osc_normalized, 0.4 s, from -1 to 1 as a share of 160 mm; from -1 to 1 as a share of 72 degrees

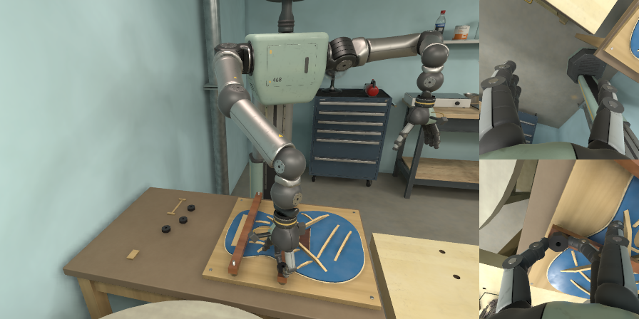R 662 -187 80, 0 -1 -100, -100 -9 0, 25, tips 0 -23 144, 23 84 143, 0 20 146, -23 78 145. L 371 415 275, -1 1 -100, 0 -100 -1, 126, tips 0 76 145, 23 -74 147, 0 -74 147, -23 -74 147. Base. Camera 1226 -391 670, -90 15 -41, 17 98 -3

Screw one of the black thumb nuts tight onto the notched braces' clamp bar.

[0.001, 0.008, 0.004, 0.000, -0.002, -0.645, 0.84, 0.000, -0.003, 0.007, 0.000, 0.000, 0.000, 0.000, 0.009, 0.006, 0.000, 0.000, 0.000, 0.000, 0.000, 0.000, 0.000, 0.000, 0.000, -1.00, 0.000, 0.000, 0.000, 0.000, 0.000, 0.000, 0.000, 0.000, 0.000, 0.000, 0.000, 0.000, 0.000, 0.000, 0.000]
